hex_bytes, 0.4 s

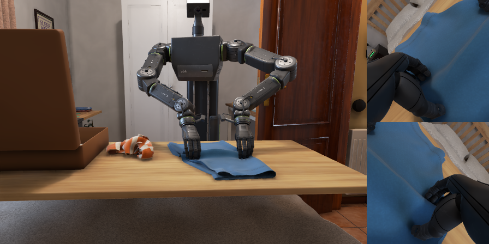R 42 275 933, 0 100 -1, 24 -1 -97, 52, tips 12 7 104, 18 71 105, 4 72 105, -11 68 103, -23 69 92. L 222 275 951, -1 100 -1, 6 1 100, 54, tips 13 -4 104, 18 -71 105, 3 -71 105, -11 -68 102, -23 -69 92. Base. Camera 1090, 0 15 99, 100 0 0

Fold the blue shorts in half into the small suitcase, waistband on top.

7FE807805800800800FFF8109317A67FE71D7E17FF7587F280178E80080078C8008007FB804800800800FFF8116E27A58028EB7CB8018B17E38018818007FF88A800800800800
